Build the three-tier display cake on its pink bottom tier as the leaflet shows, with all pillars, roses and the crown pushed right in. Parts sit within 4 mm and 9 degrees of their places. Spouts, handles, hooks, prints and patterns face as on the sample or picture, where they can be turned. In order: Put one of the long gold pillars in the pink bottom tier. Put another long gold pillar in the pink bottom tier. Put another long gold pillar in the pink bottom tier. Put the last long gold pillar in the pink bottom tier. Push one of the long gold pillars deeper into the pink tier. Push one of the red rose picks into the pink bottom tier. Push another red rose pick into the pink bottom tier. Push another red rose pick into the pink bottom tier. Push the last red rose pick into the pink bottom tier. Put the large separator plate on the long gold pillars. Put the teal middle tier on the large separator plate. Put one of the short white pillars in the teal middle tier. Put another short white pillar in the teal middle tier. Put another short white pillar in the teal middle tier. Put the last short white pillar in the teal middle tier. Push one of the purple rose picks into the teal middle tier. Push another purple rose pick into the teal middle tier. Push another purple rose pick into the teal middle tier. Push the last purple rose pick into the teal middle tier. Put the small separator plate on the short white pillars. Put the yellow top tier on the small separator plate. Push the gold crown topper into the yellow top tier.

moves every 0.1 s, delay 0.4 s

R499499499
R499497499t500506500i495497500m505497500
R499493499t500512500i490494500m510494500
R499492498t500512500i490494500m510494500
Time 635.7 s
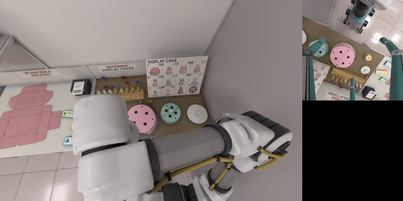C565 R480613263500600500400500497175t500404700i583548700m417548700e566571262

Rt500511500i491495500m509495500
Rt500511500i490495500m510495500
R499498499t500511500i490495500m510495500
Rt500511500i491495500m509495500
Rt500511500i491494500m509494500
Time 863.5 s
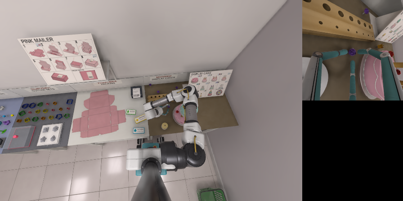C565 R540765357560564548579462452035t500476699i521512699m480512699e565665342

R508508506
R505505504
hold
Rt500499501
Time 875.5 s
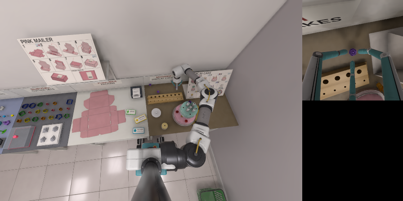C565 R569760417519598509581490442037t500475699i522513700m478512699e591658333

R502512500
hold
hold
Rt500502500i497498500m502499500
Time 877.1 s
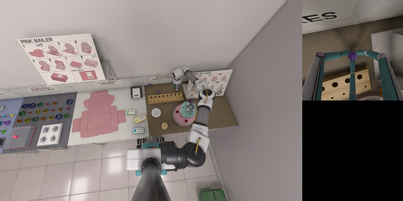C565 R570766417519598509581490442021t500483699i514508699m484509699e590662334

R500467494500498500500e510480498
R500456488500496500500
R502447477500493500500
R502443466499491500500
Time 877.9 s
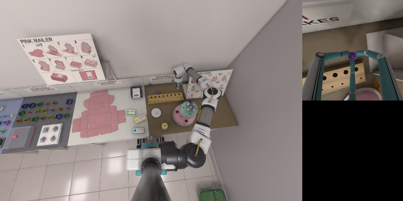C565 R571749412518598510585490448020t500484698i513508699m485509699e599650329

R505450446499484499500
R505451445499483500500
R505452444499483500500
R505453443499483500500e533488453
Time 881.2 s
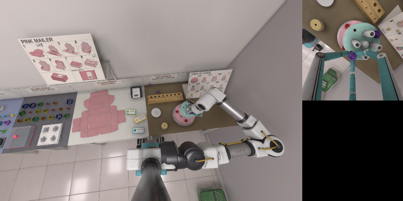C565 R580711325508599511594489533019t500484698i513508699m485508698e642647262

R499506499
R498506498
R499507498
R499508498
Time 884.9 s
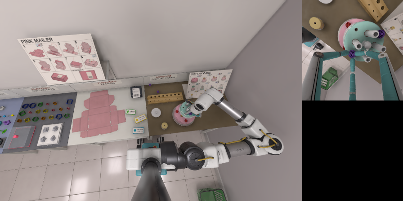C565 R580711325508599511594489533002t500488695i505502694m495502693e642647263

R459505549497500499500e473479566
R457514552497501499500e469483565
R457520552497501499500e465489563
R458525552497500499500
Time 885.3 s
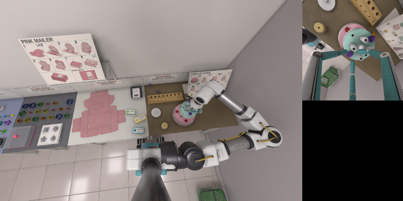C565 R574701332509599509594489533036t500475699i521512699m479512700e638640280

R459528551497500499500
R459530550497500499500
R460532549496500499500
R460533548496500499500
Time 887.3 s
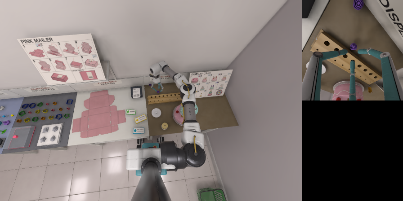C565 R518757404516598486594489534036t500475699i522512699m479512700e555663343

hold
hold
hold
R500504497
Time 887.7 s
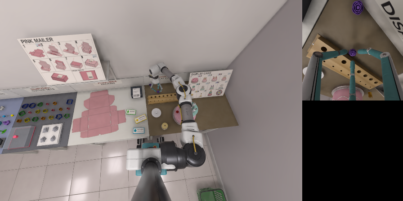C565 R517760405516598487594489534037t500475699i522512699m479512700e554664343

R501511496
R502516496
R502517496
R501512497
hold
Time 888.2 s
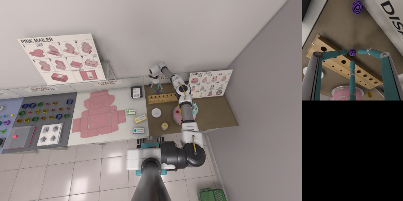C565 R517761405516598487594489534037t500475699i522512699m479512700e554665343

hold
Rt500502500i498499500m503499500
Rt500504500i496498500m505498500
Rt500504500i496498500
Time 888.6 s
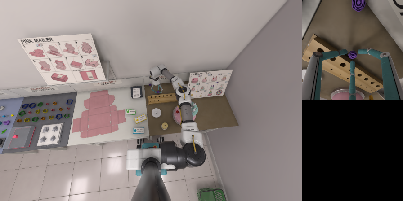C565 R518766404516598487594489534037t500475699i522512699m479512700e554668342

Rt500504500i496498500m504497500
Rt500504500i496498500m503498500
Rt500501500i499500500m501499500
Rt500505499i493496498m507496498
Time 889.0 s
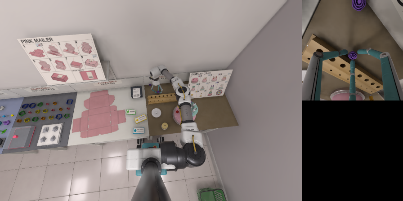C565 R518766404516598487594489534030t500478699i519511699m482511700e554668342

Rt500511496i485491494m515491494
R500497499t500516494i479488491m521488491
R500491498
R500481497i481489492m519489492
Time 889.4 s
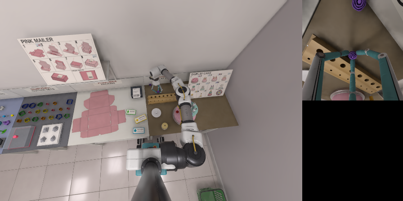C565 R518766404516598487594489534024t500481699i516510700m484509700e554668343

R503467493500498500500t500513496i481488492
R508454488500496500500
R515446478500494500500
R522444469500493500500
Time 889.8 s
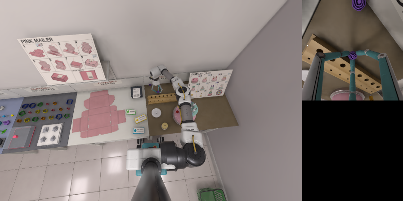C565 R518765404516598487594489534020t500484698i514509699m486508699e555667343

R528447462500491500500
R531450458500491500500
R533454454499490500500
R534456452499490500500e556471476
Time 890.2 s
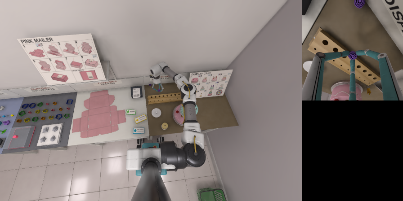C565 R521751400517598488592489538020t500484698i514509699m486508699e568656342

R535459451499489500500e554473472
R536461450499489500500
R536464449499489500500
R537465448499489500500
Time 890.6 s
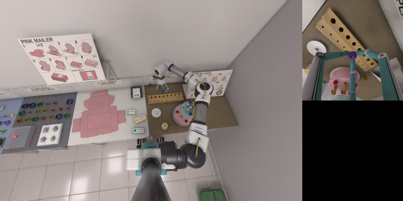C565 R531736387517598491587489547020t500484698i514509699m486508699e588646336

R538467448499490500500
R538469447499490499500
R538471447499491499500
R538472447499491499500
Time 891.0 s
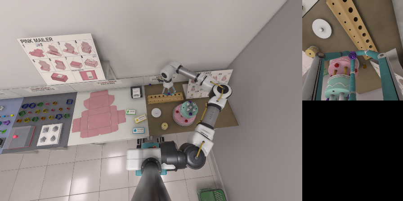C565 R543723371518598493581489558020t500484698i514509699m486508699e605638325

R536477450499492500500e539498451
R533482454499494500500e535499452
R525492465499496500500e525503463
R516499476
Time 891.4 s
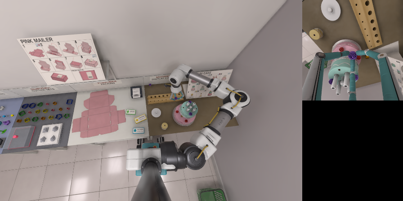C565 R556713355519598495574489567020t500484698i514509699m486508699e620635310

R507503488499499499500
hold
R499500498
hold
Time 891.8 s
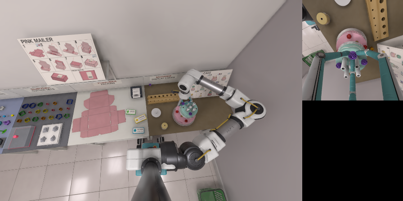C565 R566708342519598497569489572020t500484698i514509699m486508699e629635298

hold
R499500499500500501500t500518494i475485489m525485489
R499502499500500502500t500519493i474484488m526485488
R500505499500500503500i473484488m527484488
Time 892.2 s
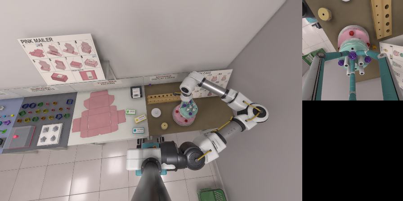C565 R568709339520598496568489572020t500484698i514509699m486508699e629636297

R500506498501500503500
R500506498501500503500
R499506498
R499506499
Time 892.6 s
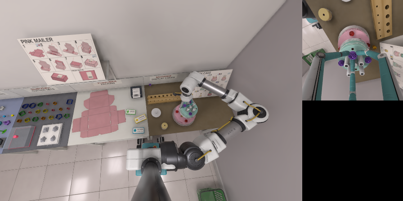C565 R568710339518598496568491572019t500484698i514509699m487508699e630637296

R499507499
R499507499
R499506499
R499506499
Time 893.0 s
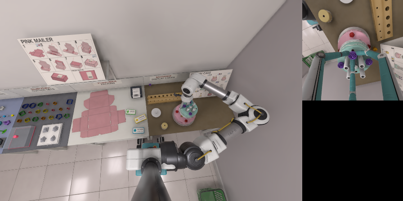C565 R568713339515599496569492572019t500484698i514509699m487508699e631638295

R499507499
R499508499
R499509499
R500509499
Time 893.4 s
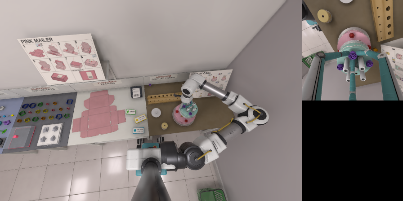C565 R568715340515599497569492572019t500484698i514509699m487508699e631639295

R500509499
R500509499
R499509499
R500509499
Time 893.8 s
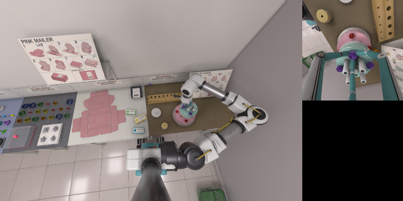C565 R568717340515599497569492572019t500484698i514509699m487508699e631640295

R499499499500500500500
R501499499
hold
hold
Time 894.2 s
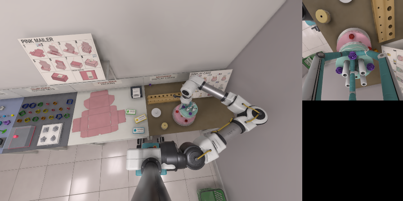C565 R568718340515599497569492572019t500484698i514508698m486507699e632640296

hold
hold
Ri476485489m526486488
R499499498499500500500t500509497i488493495m513493495
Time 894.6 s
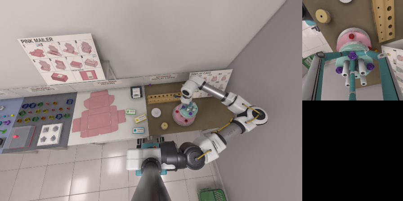C565 R568718340515599497569492572019t500484698i514508698m486507699e631640295

R499498499t500499500i500500501m500500501
R499498499i501500500m499500500
Rt500498500i501501500m499501500
Rt500498500i502501500m499501500
Rt500497500i502501500m498501500
Rt500495501i506503501m494504500
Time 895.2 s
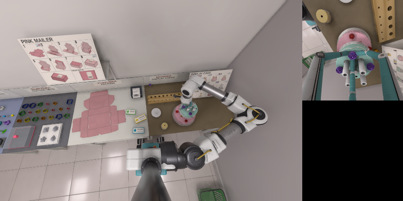C565 R568718340515599496569493572023t500482698i515509699m485508700e631640295

Ri508504501
Rt500497501i508504501
Rt500498501i507503501m498501500
Ri506502501
Rt500499500
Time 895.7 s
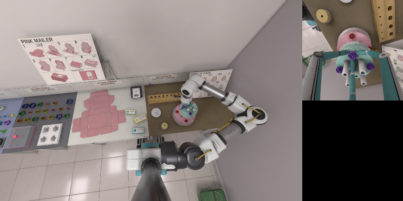C565 R568718340515599496569493572034t500476699i519512699m479512699e631640295

hold
Ri503501501
hold
Ri502501501
R498498499
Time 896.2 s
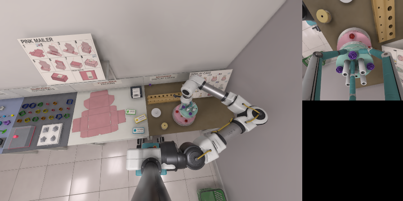C565 R568717340515599496569493572040t500474699i524514699m478513699e631640295

R498495499i501500501
R497491499
R497488499i498499500
R496486500i497499500
R495485502501502500500
R493485504501505500500
R491485506502509500500
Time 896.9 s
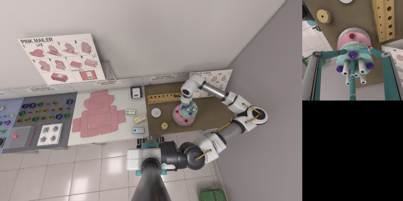C565 R567716340515599496569493572041t500474699i525514700m478513699e631640295

R489485508503513500500
R488485510505518500500
R487486512506521500500
R485488514506523501500
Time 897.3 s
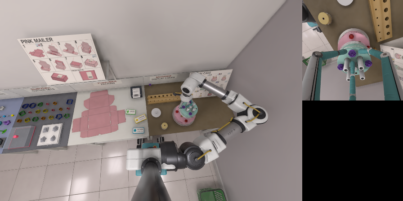C565 R566711341514599496572492569039t500474699i523513700m478513699e630638297

R484490517506523501500t500502500i496498499m503498500e493493510
R482492519506524502500t500507498i489494497m509495497e490492512
R482493520506524501500t500503499i496498498m503498499
R481495521506524502500t500499501i502501501m498501501
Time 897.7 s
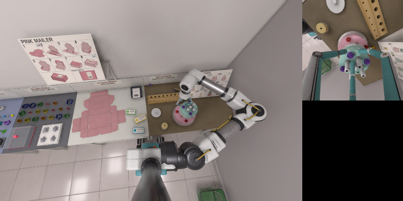C565 R562707345514599499585489551039t500474699i523513700m478513699e627636300

R480496522506523502500i506503502
R479498523506523502500t500498501
R478500523505524502500
R478503524505524502500
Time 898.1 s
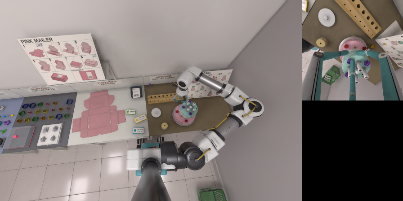C565 R556705352512599502596488526029t500478699i517510698m482510698e623633305

R477505524506524503500
R477507525506523503500
R477508524506523503500
R476509525505524503500
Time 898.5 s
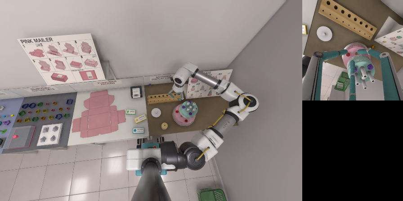C565 R550705360510599504599490499035t500476700i521512700m479512700e618632312

R476511525505524504500e483501516
R475512525505524504500
R476513525505524504500
R476514525505524504500
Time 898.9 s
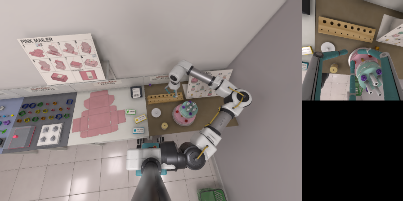C565 R543708369509599508596494472035t500476700i521512700m479512700e612633318

R476514525505523504500
R476515525505523504500
R476514525505523504500
R475514525505524505500
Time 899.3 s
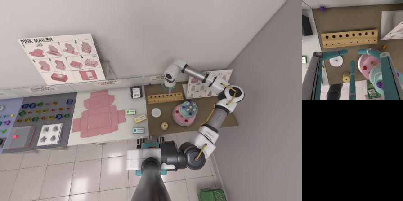C565 R535712377507599510585500447035t500476700i521512700m479512700e605633324

R475514525505524505500
R475514525505524505500
R476515525504523505500
R476516525504523506500
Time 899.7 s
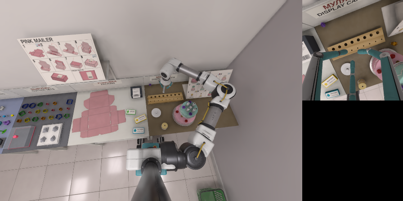C565 R527717386506599513568506427035t500476700i521512700m479512700e598636329

R477517524504523506500
R478518523505523506500
R479518522504523506500
R479519521504523506500
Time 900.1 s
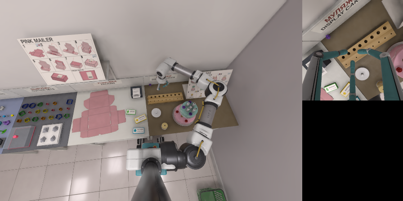C565 R520723395504599516545513412035t500476700i521512700m479512700e590639334

R480520521504524506500
R480520520504524506500
R481521518504523507500
R483521517504523507500
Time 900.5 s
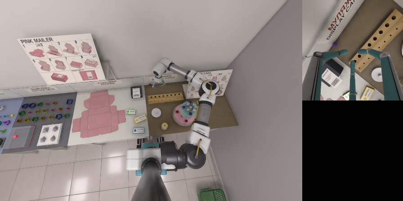C565 R513729403502598520519519404035t500476700i521512700m479512700e583644338

R484522516503523507500e483515505
R485522515503523507500e484514504
R486522514503523507500e484515504
R487522513503523508500e486516503
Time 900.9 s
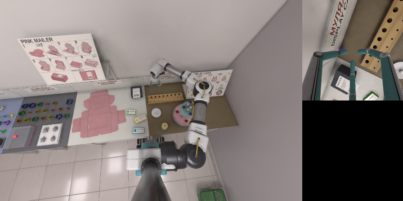C565 R507736410501597523492523403035t500476700i521512700m479512700e576649340

R488521512503523508500
R488521511503523508500
R489520511503523508500
R490519510503523508500
